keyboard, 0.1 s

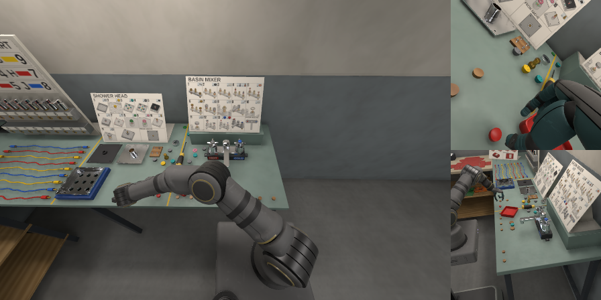R -329 657 309, 0 100 0, 2 0 100, 18, tips 12 18 104, 13 61 106, 5 37 62. Base. Head 0 50. Camera 1526, 0 77 64, 100 0 0

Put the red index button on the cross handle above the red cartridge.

-
